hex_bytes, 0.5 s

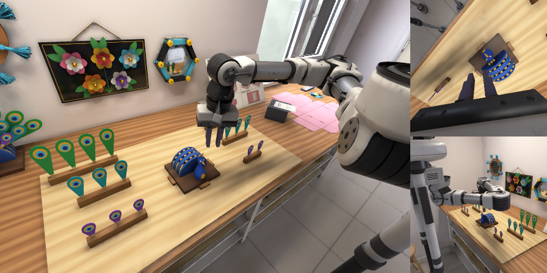R 55 361 463, 0 100 1, -99 0 -12, 20. Base. Camera 527, 5 59 80, 100 -8 0

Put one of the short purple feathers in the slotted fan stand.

6C15197E67F87FFC36D1D800800800
